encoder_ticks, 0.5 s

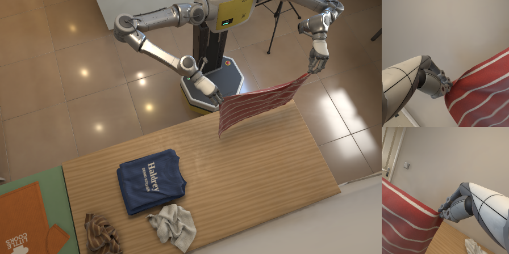R joints 37 107 -45 133 16 -21 101, 584 -325 1232, 48 31 -82, 84 11 53, 0, tips 18 45 135, 27 53 135, 7 52 136, -11 51 132. L joints 46 60 -29 136 36 -66 60, 625 166 1231, 45 -31 -83, -81 25 -53, 0, tips 18 -45 133, 27 -51 135, 5 -54 136, -11 -52 132. Torso joints 772. Base. Camera 1038 -688 2459, -30 14 -94, 41 91 0
2470,3267,1535,3566,2226,1813,3202,0,18,45,135,27,53,135,7,52,136,-11,51,132,2567,2733,1719,3594,2462,1295,2731,0,18,-45,133,27,-51,135,5,-54,136,-11,-52,132,772,0,0,2048

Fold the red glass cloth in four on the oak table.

2464,3293,1533,3583,2223,1812,3217,0,20,69,125,22,40,130,6,45,132,-11,52,131,2566,2743,1720,3616,2470,1273,2742,0,19,-62,126,22,-40,130,6,-48,132,-11,-52,132,772,0,0,2048
